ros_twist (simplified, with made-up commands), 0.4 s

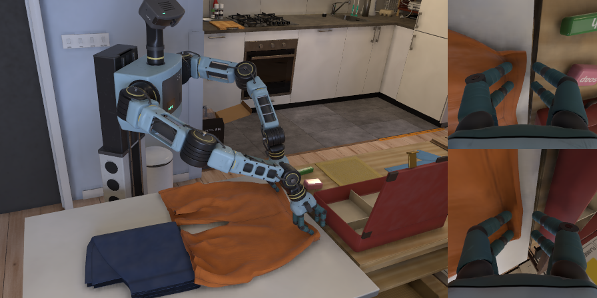R 702 -199 819, 49 12 -86, 69 55 47, 31, tips 19 -24 131, 19 23 131, -19 23 131, -19 -23 131. L 558 34 806, 20 6 -98, 79 58 20, 31, tips 19 23 131, 19 -23 131, -19 -23 131, -19 23 131. Base. Camera 647 -1332 1677, -21 86 -47, 97 26 4

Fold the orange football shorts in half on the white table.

right_twist: {linear: {x: -0.013, y: 0.001, z: 0.065}, angular: {x: 0.00, y: 0.00, z: 0.00}}
right_gripper: {position: 0.037}
right_thumb: {thumb_x: -0.001, thumb_y: -0.008, thumb_z: 0.000}
right_index: {index_x: 0.000, index_y: 0.007, index_z: 0.000}
right_middle: {middle_x: 0.000, middle_y: 0.007, middle_z: 0.000}
right_ring: {ring_x: 0.000, ring_y: -0.004, ring_z: 0.000}
left_twist: {linear: {x: 0.002, y: 0.003, z: 0.060}, angular: {x: 0.00, y: 0.00, z: 0.00}}
left_gripper: {position: 0.037}
left_thumb: {thumb_x: 0.000, thumb_y: 0.007, thumb_z: 0.000}
left_index: {index_x: 0.000, index_y: -0.008, index_z: 0.000}
left_middle: {middle_x: 0.000, middle_y: -0.007, middle_z: 0.000}
left_ring: {ring_x: 0.000, ring_y: 0.007, ring_z: 0.000}
cmd_vel: {linear: {x: 0.000, y: 0.000}, angular: {z: 0.000}}
